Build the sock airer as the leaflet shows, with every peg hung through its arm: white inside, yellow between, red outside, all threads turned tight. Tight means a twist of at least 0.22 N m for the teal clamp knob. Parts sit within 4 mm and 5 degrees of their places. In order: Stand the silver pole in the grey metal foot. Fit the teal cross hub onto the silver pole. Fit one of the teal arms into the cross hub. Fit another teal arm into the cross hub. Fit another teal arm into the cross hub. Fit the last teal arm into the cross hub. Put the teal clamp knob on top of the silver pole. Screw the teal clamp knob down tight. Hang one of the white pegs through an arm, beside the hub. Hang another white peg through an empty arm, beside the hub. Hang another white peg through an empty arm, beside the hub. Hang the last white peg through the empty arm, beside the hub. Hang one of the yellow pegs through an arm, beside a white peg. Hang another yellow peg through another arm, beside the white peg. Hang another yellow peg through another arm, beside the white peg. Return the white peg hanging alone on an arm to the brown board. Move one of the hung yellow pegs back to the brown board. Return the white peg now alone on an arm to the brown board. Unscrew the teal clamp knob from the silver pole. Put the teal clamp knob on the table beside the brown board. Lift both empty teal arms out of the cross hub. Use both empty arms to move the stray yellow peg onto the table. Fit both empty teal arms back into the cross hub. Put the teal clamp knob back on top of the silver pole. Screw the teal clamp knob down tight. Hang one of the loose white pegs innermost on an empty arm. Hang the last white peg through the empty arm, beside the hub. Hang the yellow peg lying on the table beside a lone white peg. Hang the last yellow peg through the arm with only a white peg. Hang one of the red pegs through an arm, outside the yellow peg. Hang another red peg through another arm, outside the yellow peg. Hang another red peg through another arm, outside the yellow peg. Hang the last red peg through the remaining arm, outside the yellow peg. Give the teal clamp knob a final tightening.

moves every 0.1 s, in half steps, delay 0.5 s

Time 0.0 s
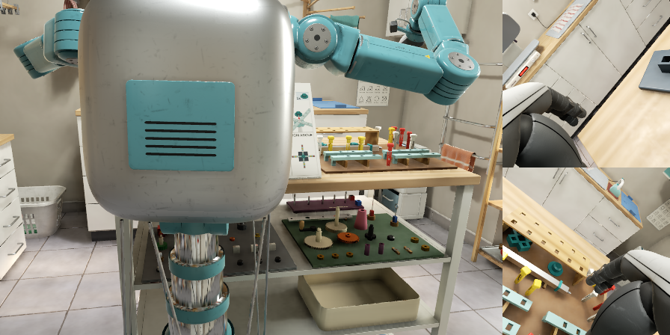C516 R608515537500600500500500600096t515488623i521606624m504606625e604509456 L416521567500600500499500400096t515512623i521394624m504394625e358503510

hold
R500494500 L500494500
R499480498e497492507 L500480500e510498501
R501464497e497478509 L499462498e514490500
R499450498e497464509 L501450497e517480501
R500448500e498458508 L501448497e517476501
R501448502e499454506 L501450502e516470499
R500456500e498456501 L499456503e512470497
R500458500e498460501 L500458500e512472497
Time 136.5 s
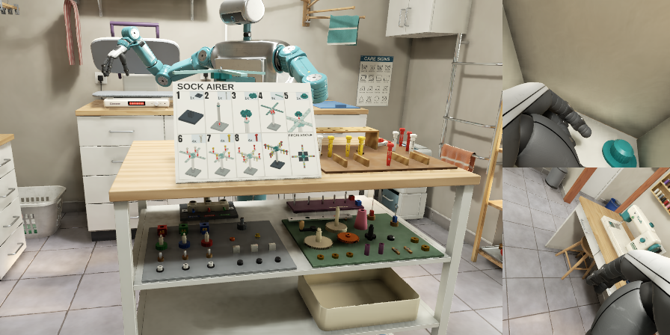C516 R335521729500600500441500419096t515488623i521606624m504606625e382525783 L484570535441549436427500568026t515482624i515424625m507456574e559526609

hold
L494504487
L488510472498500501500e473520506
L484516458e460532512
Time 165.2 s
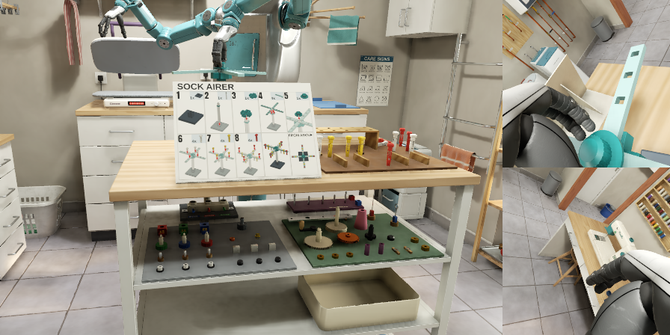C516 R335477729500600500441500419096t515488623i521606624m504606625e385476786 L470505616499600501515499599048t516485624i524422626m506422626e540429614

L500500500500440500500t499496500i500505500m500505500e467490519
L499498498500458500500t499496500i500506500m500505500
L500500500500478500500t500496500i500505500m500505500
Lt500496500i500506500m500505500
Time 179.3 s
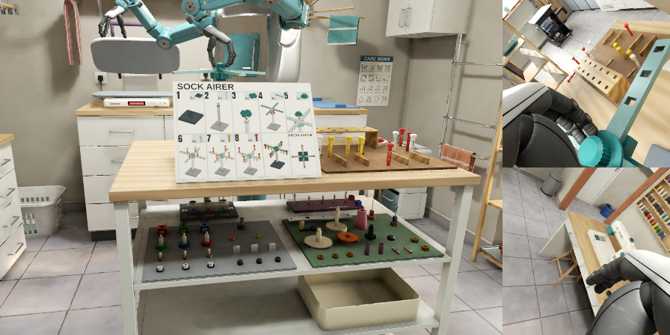C516 R335477729500600500441500419096t515488623i521606624m504606625e385476786 L470506616500600500400500497039t514481624i524428625m506426625e512441619

hold
L502500499500490500500
L502502499500476500500e498498501
L502502499500456500500
L500500500500436500500e503504498
L500500500500418500500
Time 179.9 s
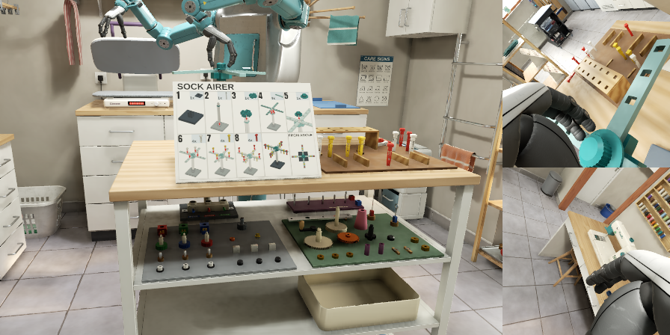C516 R335477729500600500441500419096t515488623i521606624m504606625e385476786 L470506616500600500400500497048t515485624i524422625m506422625e512441619

L500500500500402500500
L500502500500392500500e543514478
L502500499500388500500
L502500499501386502500
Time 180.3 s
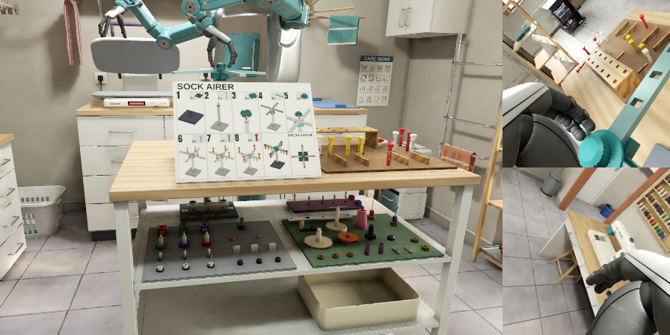C516 R335477729500600500441500419096t515488623i521606624m504606625e385476786 L470506616500600500402500480048t515485624i524422625m506422625e512442619

L503500501501386502500e592498472
L501500502503388501500
L500500500502388499500
L500498500500388500500e605482495
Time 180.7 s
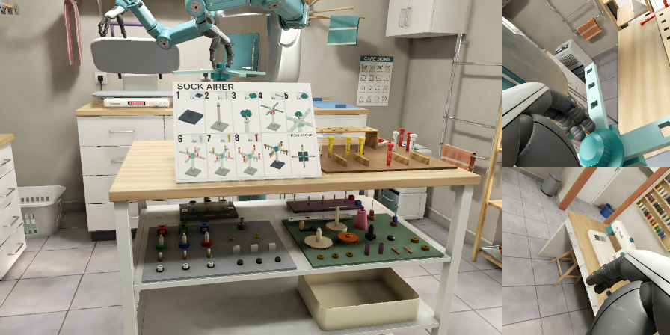C516 R335477729500600500441500419096t515488623i521606624m504606625e385476786 L470506616500600500436500423048t515485624i524422625m506422625e517444616

L501500502498388501500e600464505
L501500502499392503500
L501500502499400503500e558446519
L498498501499412503500
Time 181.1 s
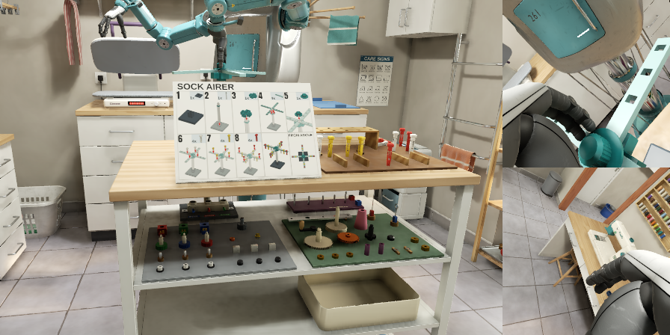C516 R335477729500600500441500419096t515488623i521606624m504606625e384476786 L470506616500600500514500401048t515485624i524422625m506422625e535444611

L499498503501432502500
L499500503501450502500
L500500500500456500500e476436526
L502500499500458500500e482454519
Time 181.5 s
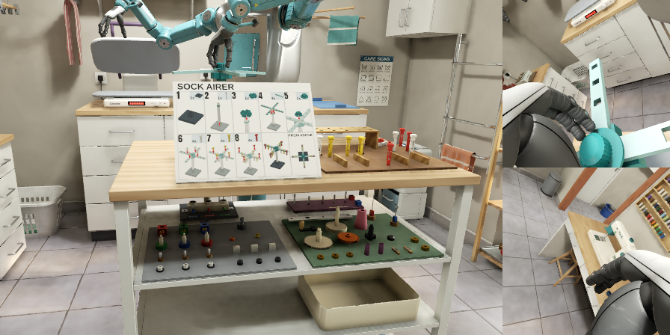C516 R335477729500600500441500419096t515488623i521606624m504606625e385476786 L471506615501600500581499442048t515485624i524422625m506422625e555438611

L501500502502458499500e492478510
L501500502502454499500e502504499
L500500500500448500500e513532487
L499500498498442501500e514548478
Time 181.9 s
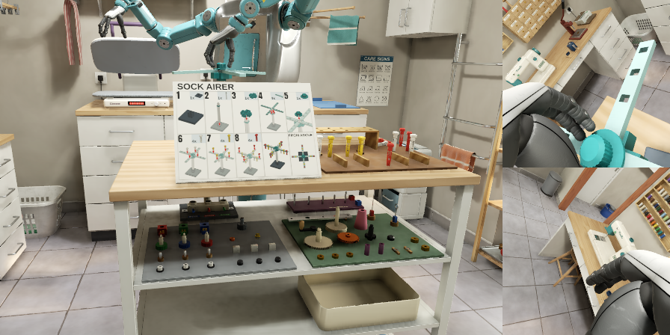C516 R335477729500600500441500419096t515488623i521606624m504606625e385476786 L470506616500600500599500490048t515485624i524422625m506422625e557425616

L498498497498438501500e502552477
L499498498500420500500e477554477
L500500500500400500500
L500500500500390500500
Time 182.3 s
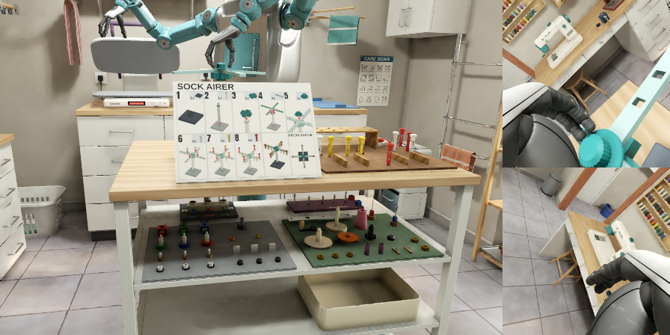C516 R335477729500600500441500419096t515488623i521606624m504606625e385476786 L471506616501600501598499521048t515485624i524422625m506422625e555419618

L497500499500388500500
L498500501499386498500e391494513
L501502502501386497500e392496522
L501500502501386497500e404498526
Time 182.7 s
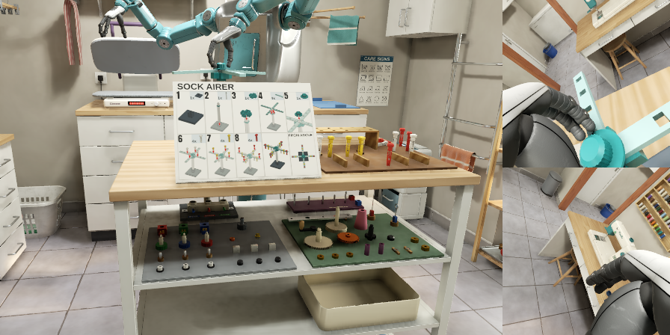C516 R335477729500600500441500419096t515488623i521606624m504606625e385476786 L471506616500600501577499563048t515485624i524422625m506422625e555430614

L500500500501388497500t500498500i500502500m500502500
L498500501501400497500t500495500i500505500m500505500e434514520
L499502503499416498500e450500522
L501500502499436498500t500496500i500504500m500505500e465494519
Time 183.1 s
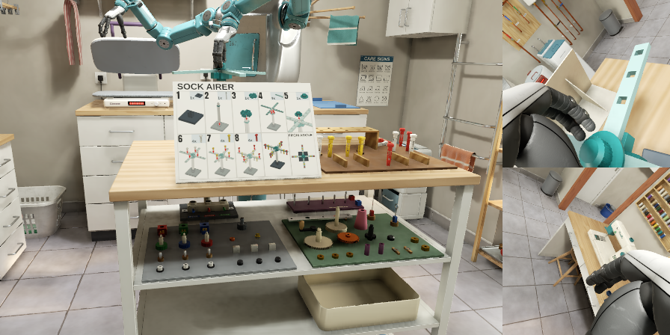C516 R335477729500600500441500419096t515488623i521606624m504606625e385476786 L470506615499600501508499600048t515485624i524422625m506422625e536431614

L500500500500454500500t500496500i500504500m500505500
L500500500500474500500i500504500
Lt500496500i500504500m500505500
Lt500496500i500504500m500505500
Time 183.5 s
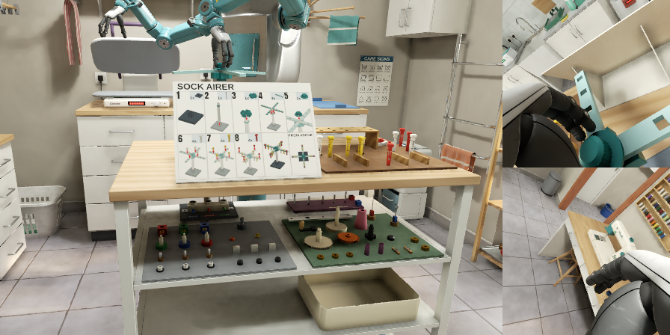C516 R335477729500600500441500419096t515488623i521606624m504606625e385476786 L470506616500600501434499576044t515483624i524424625m506424625e519432618

L500500500500504500500t500496500i500504500
L500500500500516500500t500501500i500504500m500499500
L500500500500530500500i500504500
L500500500500550500500t500496499i499500500m500502499
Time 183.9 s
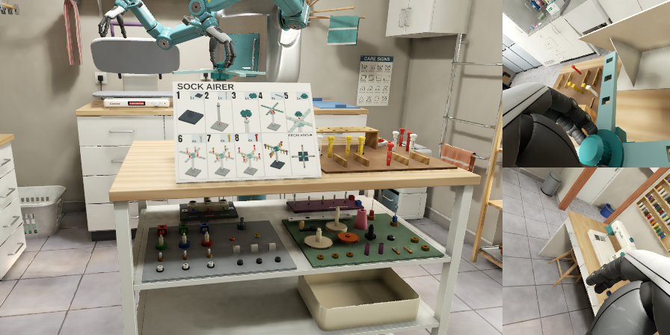C516 R335477729500600500441500419096t515488623i521606624m504606625e385476786 L470506616500600500412500548034t515478624i524429625m506430625e514432621

L500500500500568500500t500490498i499502499m500505498e530478494
L500500500501588502500t500486497i499503499m500507498
L502500499501604502500i500504499m500507498
L502500499500610500500
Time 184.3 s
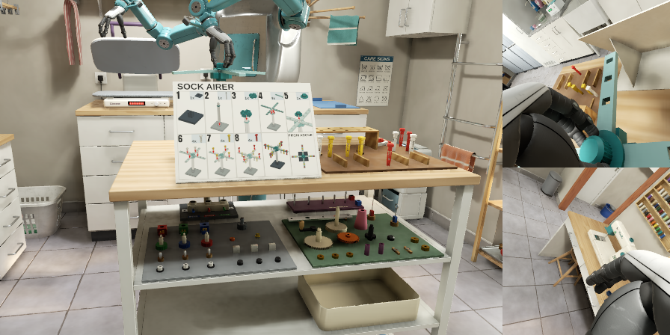C516 R335477729500600500441500419096t515488623i521606624m504606625e385476786 L471506616500600500414500551029t516476625i524433625m506433625e514432621

L500500500500612500500i500504499m500508498
L500500500500612500500
L500500500501612502500e611508483
L502500499501612502500
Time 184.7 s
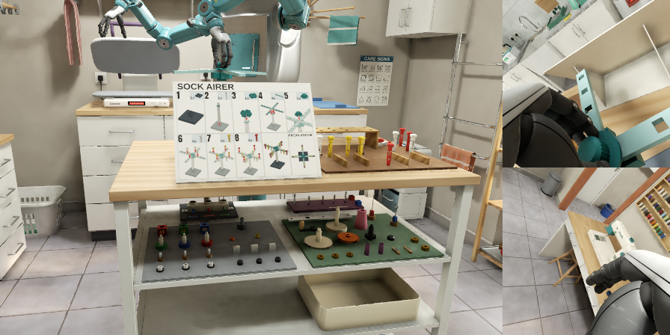C516 R335477729500600500441500419096t515488623i521606624m504606625e385476786 L470506616500600500447500585025t517474624i523435625m506433625e520428619

L502500499501612502500e598516499
L502500499501598502500
L501500497501580502500
L501500497501572502500e522492507
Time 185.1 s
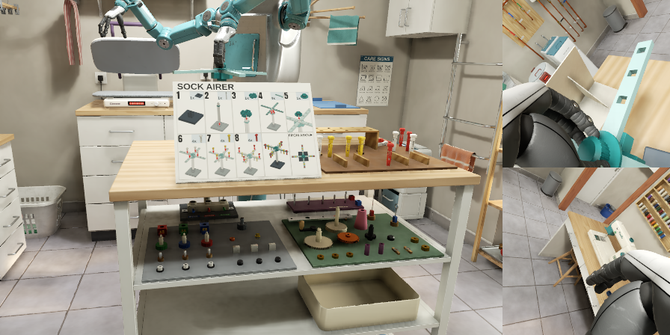C516 R335477729500600500441500419096t515488623i521606624m504606625e385476786 L470506616501600500525500597024t517474624i524435625m506433625e538428615

L498500497501568502500e513504501
L498500497500564500500e515538490
L499500496500562500500e513564484
L501500497500566500500t498490498i499502500m500506498e508576483
